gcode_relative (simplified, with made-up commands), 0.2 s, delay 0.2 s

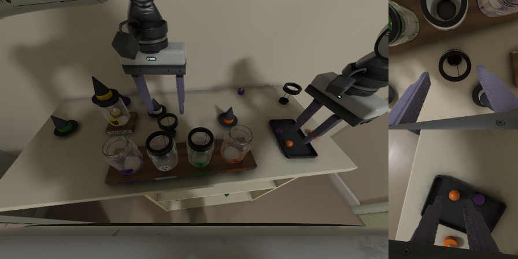R 379 -329 983, 0 0 -100, 96 28 0, 36. L 431 83 1042, 0 0 -100, 1 100 0, 80. Base. Head 0 52. Camera 145 0 1307, 61 0 -79, 0 -100 0

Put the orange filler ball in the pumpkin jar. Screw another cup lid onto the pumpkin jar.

T1 G91 G1 X0.3 Y1.1 Z-19.6 A0.0 B0.0 C-0.7 S35.9
T2 G91 G1 X-1.1 Y1.6 Z-20.0
